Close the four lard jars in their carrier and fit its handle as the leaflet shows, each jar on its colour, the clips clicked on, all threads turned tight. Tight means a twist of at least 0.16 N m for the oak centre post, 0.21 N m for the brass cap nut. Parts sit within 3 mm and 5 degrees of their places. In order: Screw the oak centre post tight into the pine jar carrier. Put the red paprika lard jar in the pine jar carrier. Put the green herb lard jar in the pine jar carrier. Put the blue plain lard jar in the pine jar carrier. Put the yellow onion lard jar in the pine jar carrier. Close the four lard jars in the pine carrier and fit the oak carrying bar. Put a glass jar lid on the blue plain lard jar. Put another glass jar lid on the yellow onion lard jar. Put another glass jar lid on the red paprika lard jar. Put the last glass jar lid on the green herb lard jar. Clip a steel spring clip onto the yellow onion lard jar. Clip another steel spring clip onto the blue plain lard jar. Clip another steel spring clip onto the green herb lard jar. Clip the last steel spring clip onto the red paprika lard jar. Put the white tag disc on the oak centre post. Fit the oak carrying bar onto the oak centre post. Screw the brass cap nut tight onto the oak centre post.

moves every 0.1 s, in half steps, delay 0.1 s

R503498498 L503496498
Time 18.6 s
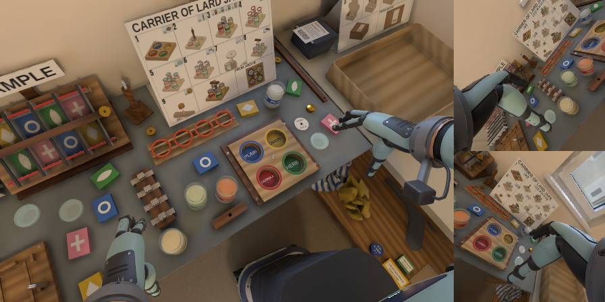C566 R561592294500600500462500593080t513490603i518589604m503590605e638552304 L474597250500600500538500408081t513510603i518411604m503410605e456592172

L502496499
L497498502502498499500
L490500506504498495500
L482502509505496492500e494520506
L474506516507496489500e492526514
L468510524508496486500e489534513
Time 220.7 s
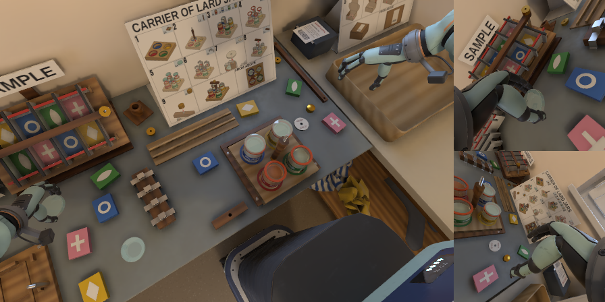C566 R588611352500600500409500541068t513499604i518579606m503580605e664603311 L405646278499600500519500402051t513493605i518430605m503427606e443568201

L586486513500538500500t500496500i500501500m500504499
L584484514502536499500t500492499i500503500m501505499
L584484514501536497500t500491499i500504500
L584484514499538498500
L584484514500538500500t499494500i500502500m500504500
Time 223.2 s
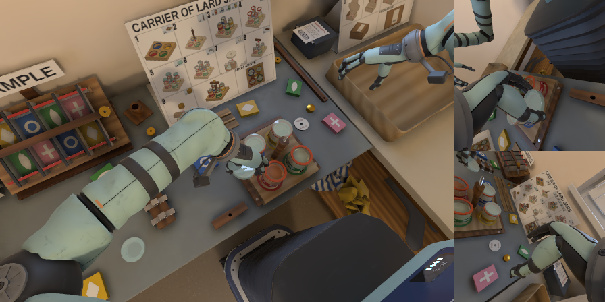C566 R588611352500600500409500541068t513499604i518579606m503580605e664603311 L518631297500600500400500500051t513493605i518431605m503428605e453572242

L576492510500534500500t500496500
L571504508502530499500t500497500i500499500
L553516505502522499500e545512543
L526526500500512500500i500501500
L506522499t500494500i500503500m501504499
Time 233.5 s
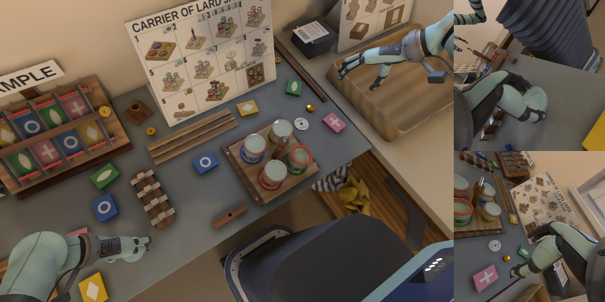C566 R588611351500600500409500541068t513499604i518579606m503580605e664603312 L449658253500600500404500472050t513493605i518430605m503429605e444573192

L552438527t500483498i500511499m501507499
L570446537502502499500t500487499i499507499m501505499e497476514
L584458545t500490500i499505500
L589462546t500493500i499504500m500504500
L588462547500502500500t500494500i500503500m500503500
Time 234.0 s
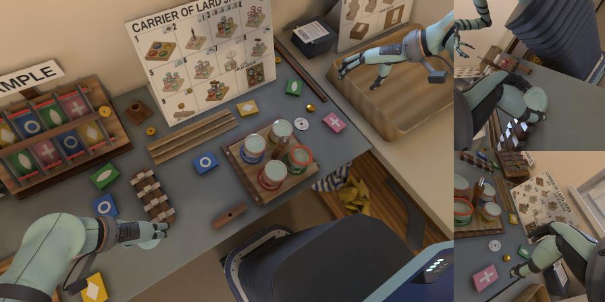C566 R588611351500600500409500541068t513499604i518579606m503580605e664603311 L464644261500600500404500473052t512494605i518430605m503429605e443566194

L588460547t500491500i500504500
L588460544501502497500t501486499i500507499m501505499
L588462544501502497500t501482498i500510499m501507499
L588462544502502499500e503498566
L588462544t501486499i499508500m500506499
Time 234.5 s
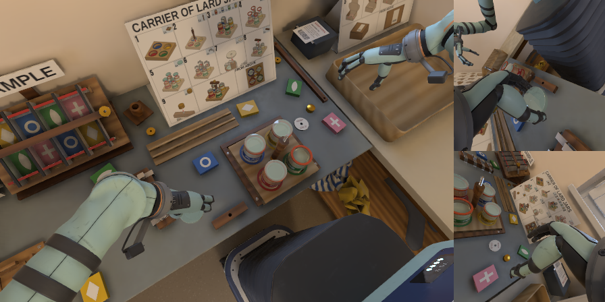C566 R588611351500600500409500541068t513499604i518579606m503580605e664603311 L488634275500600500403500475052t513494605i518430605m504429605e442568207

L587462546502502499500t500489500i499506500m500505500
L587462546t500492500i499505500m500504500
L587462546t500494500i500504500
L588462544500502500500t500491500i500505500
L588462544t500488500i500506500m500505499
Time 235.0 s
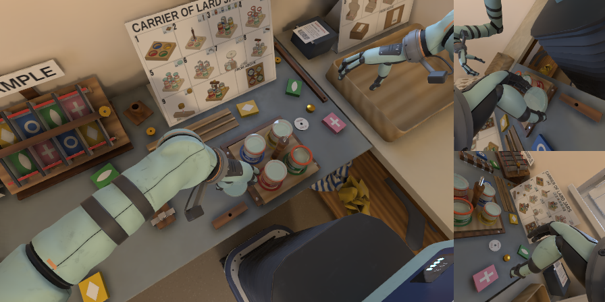C566 R588611352500600500409500541068t513499604i518579606m503580605e664603311 L512624288499600500403499476053t513494605i517429605m503429606e446566228

L587460546502502499500t500487499i500507500m500506499e542484584
L585460544t501486499i500508500e546480579
L585464544502502499500t501485499i499509499e551482576
L585468544t501486499i499508499e559486574
L587484546502502499500t500488499i499507499e566496570
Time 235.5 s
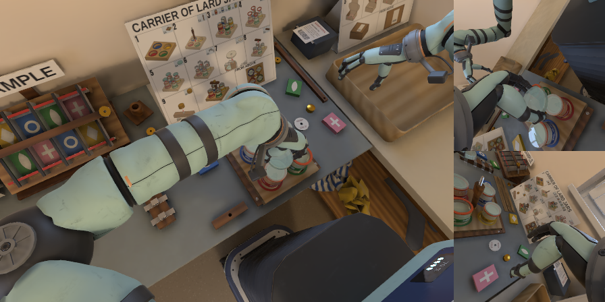C566 R588611352500600500409500541068t513499604i518579606m503580605e664603311 L537615301499600500402499478052t513494605i518430606m503429606e459561252

L583508543t500489499i500506500m501505499e569512563
L563544534t500490500i500505500e556534545
L541572522t500492500i500504500m501504499e540552527
L520574509t500494500i500503500m500503500e523556511
L504564502t500492500i500504500e512548500
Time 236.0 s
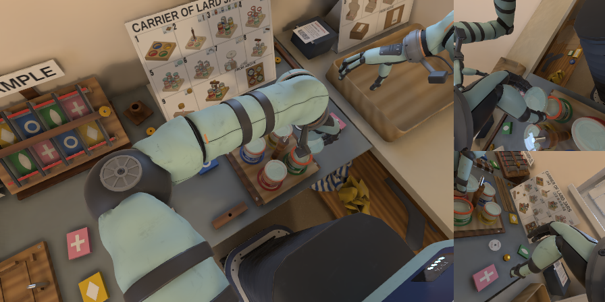C566 R588611352500600500409500541068t513499604i518579606m503580605e664603311 L557622312499600499402499479053t513495605i518429605m504429605e476567267

L496550498t500489500i499506500m500505500e507538496
L498534497502500499500t500488500i499507500m500505499e505526497
L501518497
Lt500488499m500505499
Lt500485499i500508499m500506499
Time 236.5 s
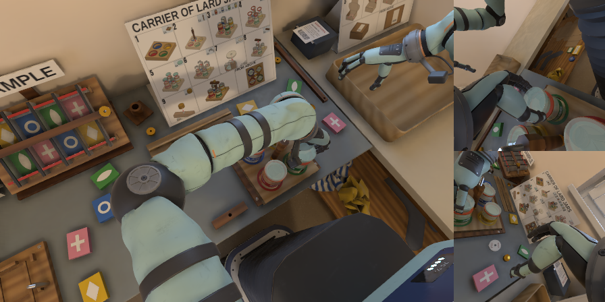C566 R588611351500600500409500541068t513499604i518579606m503580605e664603311 L557635312500600500402500479052t513494605i517430606m503429606e478575267

L498496497t500483498i500510499
Lt500485499i500509499
Lt500487499i500507500
L498498497t500489499i500506499m501505499
L497498495t500492500i499504500
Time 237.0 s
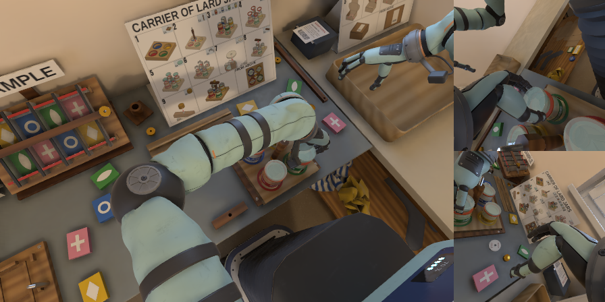C566 R588611352500600500409500541068t513499604i518579606m503580605e664603311 L557635312500600500402500479052t513494605i518430605m503429606e478575267

Lt500493500m501504500
Lt500494500i499502500m500503500
Lt500493500i500503500
Lt501490500i500505500m500504499
L501500497502500499500t501488500i500506500m500505499
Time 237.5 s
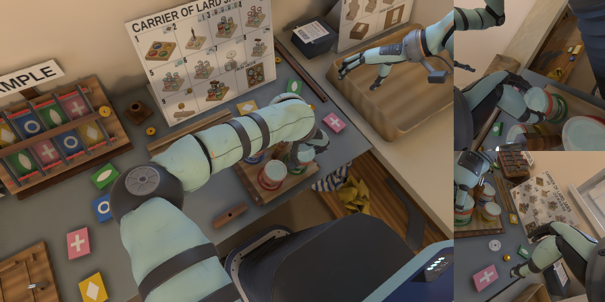C566 R588611352500600500409500541068t513499604i518579606m503580605e664603311 L557635312500600500402500479053t512495604i517429605m504429606e477575266

L502506499504500500500
L501512497506500501500t500489499
L501516497
L501514497t500488499i500507499
Lt500490500i500506500
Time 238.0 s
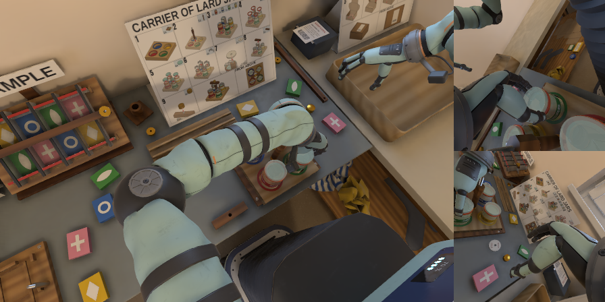C566 R588611352500600500409500541068t513499604i518579606m503580605e664603311 L557639312499600503402500479052t513494604i518429605m503429606e478577266

Lt500492500i500504500m501504499
Lt500494500i499503500m501503499
Lt500495500i499502500
Lt500497500i500501500m500502500
Lt500499500i501500500m499500500
Lt500501500i500499500m500499500
Lt500501500i500498500m500498500
Lt500502500i500498500m500498500
Lt500503500i500497500m500497500
Lt500506500i500493500m500493500
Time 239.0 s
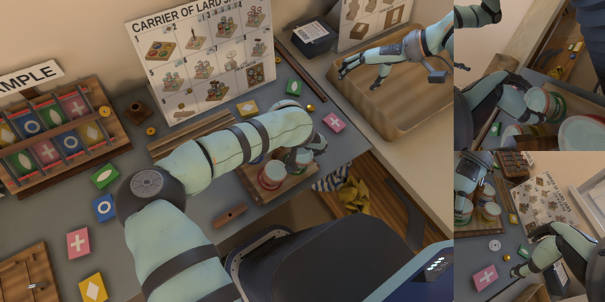C566 R588611352500600500409500541068t513499604i518579606m503580605e664603311 L557639312499600503402500479058t513497604i518427605m504427605e478578266

Lt500504500i500494500m500494500
hold
hold
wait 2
L501484497
L501470497
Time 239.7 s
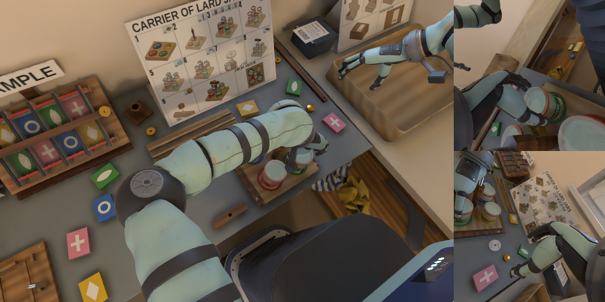C566 R588611352500600500409500541068t513499604i518579606m503580605e664603311 L557639312499600503402500479068t513502604i518421606m504420605e478578266

L498460497
L498454497
L501460497
L501472497
hold
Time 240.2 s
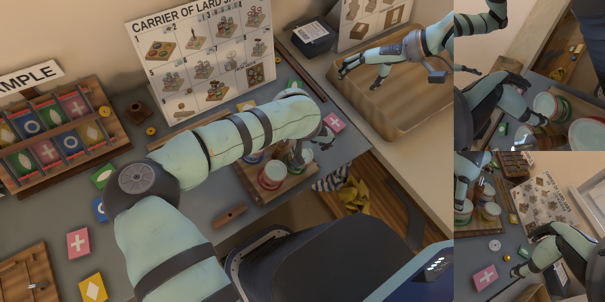C566 R588611352500600500409500541068t513499604i518579606m503580605e664603311 L557630312499600503402500479068t513502604i518421605m504420605e477572267

L498494497
hold
hold
hold
Li499498500m500505499
Lt500503500i498495500m500523493
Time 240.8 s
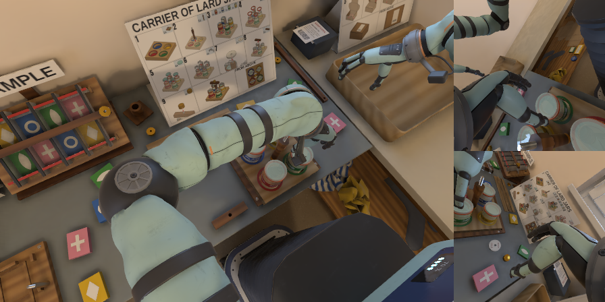C566 R588611352500600500409500541068t513499604i518579606m503580605e664603311 L557628312499600503402500479068t513502604i518420605m504420605e476571267

Lt500507500i496493499m501535478
Lt500508499i496493498m501534467
Lm501520466
Lm500508480
Lm501502494
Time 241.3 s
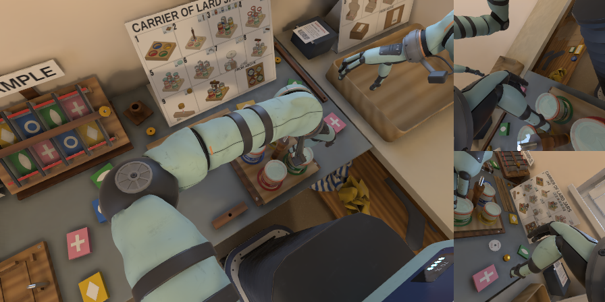C566 R588611352500600500409500541068t513499604i518579606m503580605e664603311 L557628312499600503402500479060t513510604i513411604m505462568e476571267

Lm500501497
hold
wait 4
L501478497t500491501i500511502
L498456497t500486501i500516502
L483436496t500486501i500516501
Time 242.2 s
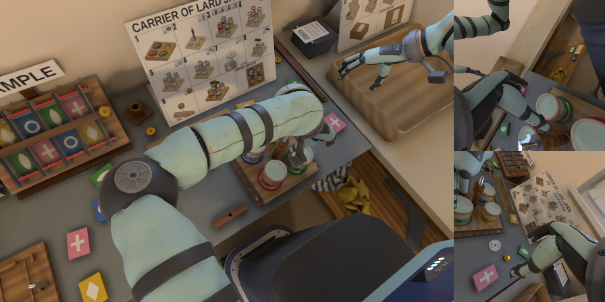C566 R588611352500600500409500541068t513499604i518579606m503580605e664603311 L557626312499600503402500479057t513508604i513414604m505464563e476570267

L467426492499498498500t500489500i500512500
L440442490499494498500t500488500i500511500
L416468488500492500500t500488500i500510500
L403496487498490501500t500490500i500505500
L402516485497490499500t500498500i500504500
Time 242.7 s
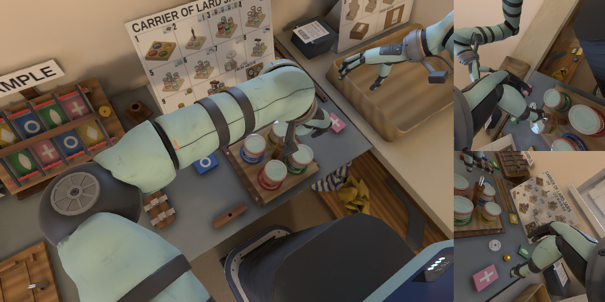C566 R588611352500600500409500541068t513499604i518579606m503580605e664603311 L545612311500600504403501475025t513488605i513436606m505464563e466561259

L402526485499490498500t500498500e453514442
L403528487498490501500t500496499i500506499m500500499
L405528486498492501500t501485496i501515496m500500498
L405528486498492501500t500499500i500499500m500499500
L403528487498490501500i499495501
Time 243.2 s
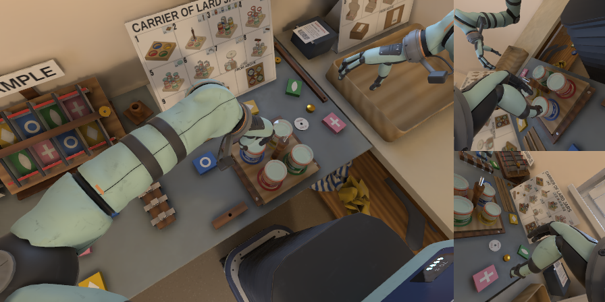C566 R588611352500600500409500541068t513499604i518579606m503580605e664603311 L518619308500600502406501466012t513479604i513445604m505464562e453565243

L404528489500490500500m500500501
L406528488500490500500
L405528486498490501500
L405528486498490501500
L406528488499490503500
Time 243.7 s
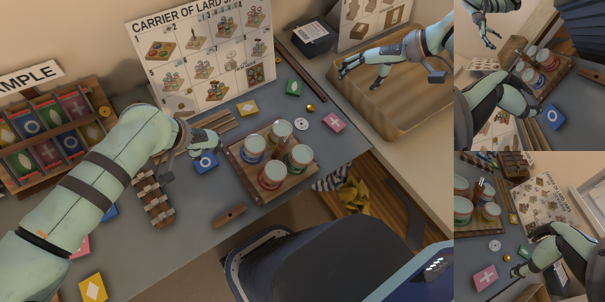C566 R588611352500600500409500541068t513499604i518579606m503580605e664603311 L490628304501600501409501458017t513481605i513440605m505464562e447570228

L406528488499490503500e495508477
L406528488500490500500e497510483
L403528487500490500500
L406530488498492501500
L418534489499492503500
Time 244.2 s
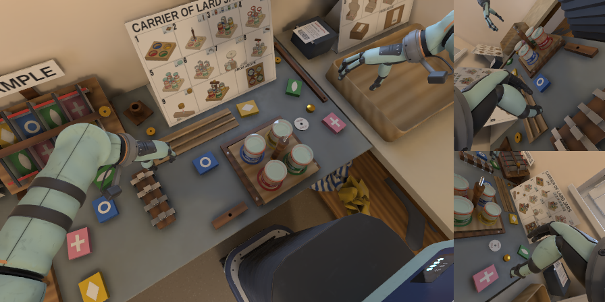C566 R588611351500600500409500541068t513499604i518579606m503580605e664603311 L463636301501600500414501449017t513482605i513440605m505464562e445574222

L433540490499492503500
L459536495
L486530497
L499516498
hold
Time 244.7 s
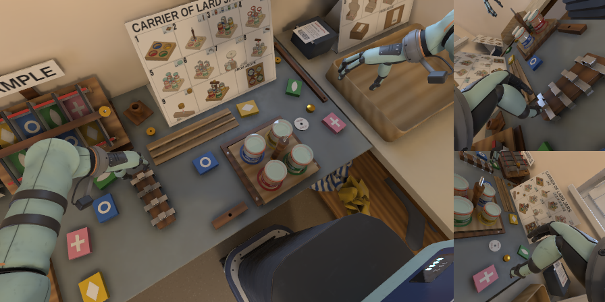C566 R588611351500600500409500541068t513499604i518579606m503580605e664603311 L448647299501600500416501445017t513482605i513440605m505464562e447580223

hold
hold
hold
hold
L503498501
hold
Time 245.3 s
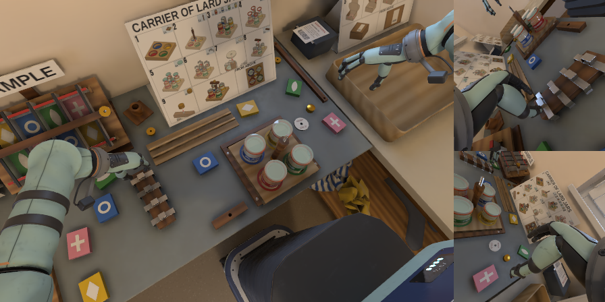C566 R588611351500600500409500541068t513499604i518579606m503580605e664603311 L448647299500600500416500445017t513482605i513440605m505464562e447581223

hold
hold
L502504499
L501510497500498500500
L502514496
L502516499
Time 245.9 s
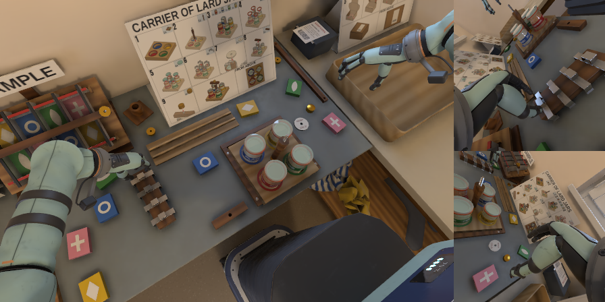C566 R588611351500600500409500541068t513499604i518579606m503580605e664603311 L448649299500600500417500445017t513482605i513440605m505464562e448582224

L502518499
L501518497
L501510497
L501502497
hold
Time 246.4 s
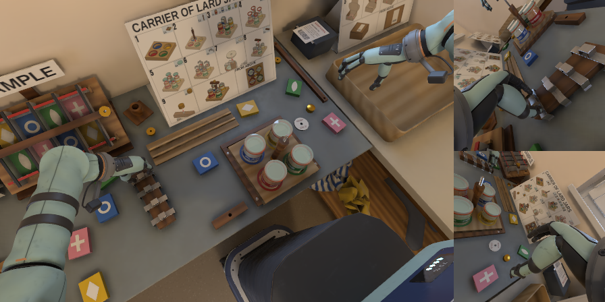C566 R588611352500600500409500541068t513499604i518579606m503580605e664603311 L448654299500600500417500445017t513482605i513440605m505464562e449585225

hold
Lt500496500i500503500
Lt500494500i500505500
Lt500494500i500505500
Lt500498500i500501500
Lt501488497i502512497m500500499
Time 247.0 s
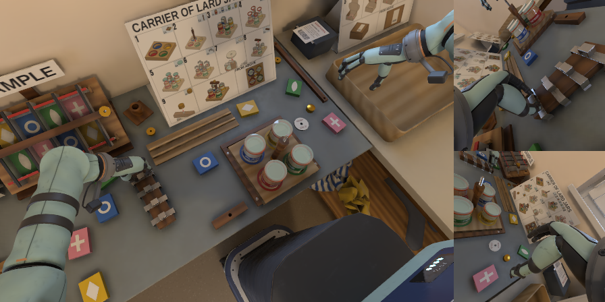C566 R588611352500600500409500541068t513499604i518579606m503580605e664603311 L448654299500600500417500445010t513476605i513444605m505464562e449585225

Lt500499500i500502500m500499500
L502494499t501490497i501510497m500500499
L502478499t501483494i502517494m500500497e496482498
L502456499
L510432501t501485495i502515495m500500497
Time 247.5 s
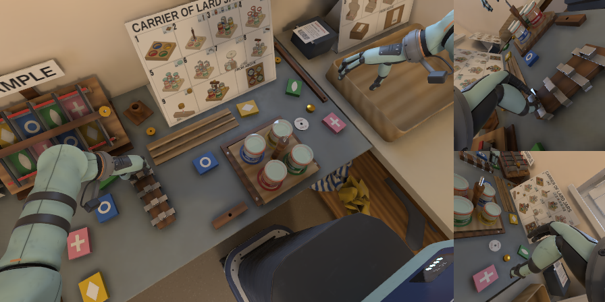C566 R588611352500600500409500541068t513499604i518579606m503580605e664603311 L448651299500600500417500444005t513473604i513448605m505464560e448583224

L522418505502500499500t501488496i502512496m500500497
L551430514t501490497i502509497
L577450523t501493498i501506498m500500497
L590466529t501495499i501505499e503480524
L597476532500502500500t500496499i500504499m500500498
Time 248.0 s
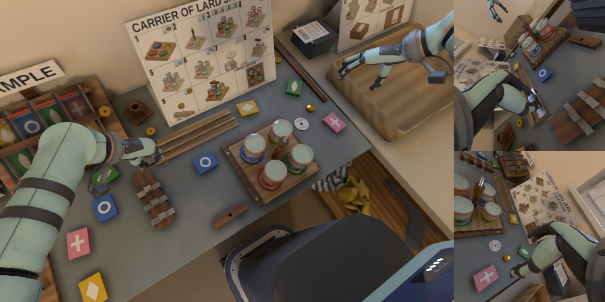C566 R588611351500600500409500541068t513499604i518579606m503580605e664603311 L461635304500600500417500444005t513473604i513447605m505463556e446574222

L599482531m500499499
L598482529t500496499
L596482530t500497499i500503499m500500501
L596482530t500498500m500500502e521490553
L598480529502502499500t500499500i500502500m500500503e523490554
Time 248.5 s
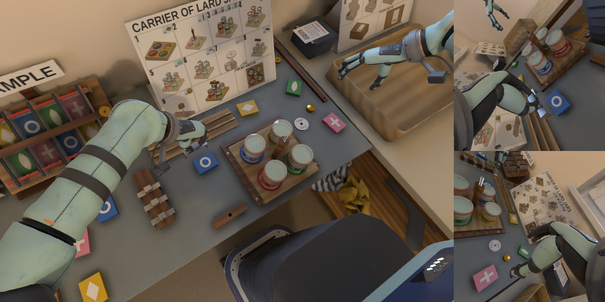C566 R588611352500600500409500541068t513499604i518579606m503580605e664603311 L488630313499600500417499445006t513474604i513446605m505463555e449571232

L598480529t501495499i501505499m500500502e528492558
L596482530m500500501e533490562
L596482530t500495499m500500499
L596480530502502499500t500497499i500503499m500500499
L598480529m500500501
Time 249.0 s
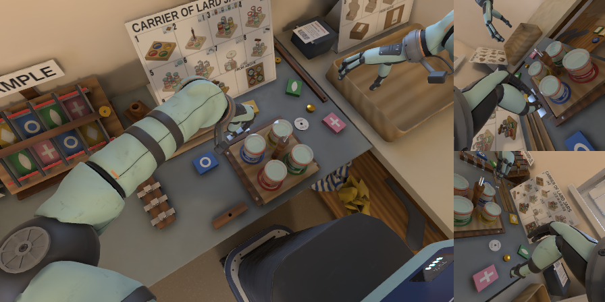C566 R588611352500600500409500541068t513499604i518579606m503580605e664603312 L515626322499600500416500446006t513474604i513447605m505463557e457568249

L598480529t500498500i500502500
L595484529m500500502
L587496527500502500500m500500502
L572508522e557504543
L542518512502500499500t500498499e536510525
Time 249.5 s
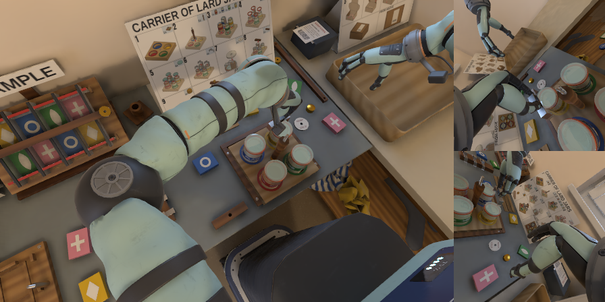C566 R588611352500600500409500541068t513499604i518579606m503580605e664603312 L541624331499600500415499447007t513474605i513446606m505463559e473566265

L515524502t500499499i500502499m500500501
L501516497
L496504498m500500501
Li500501500m500500501
Lt500495499i501504499
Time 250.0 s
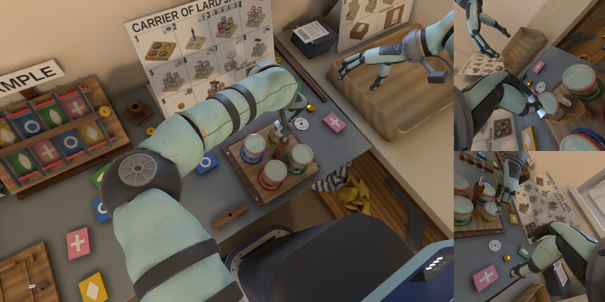C566 R588611352500600500409500541068t513499604i518579606m503580605e664603312 L545628332500600500415500447007t513475604i513446605m505463560e478568268

L501498497t500491498i501508498m500500498
L500502496503502498500t500493498
L499506494505502497500i501506499m500500497
L499514494505502497500t501496499i501505499m500500497
L500524496t501497499i501503499m500500498
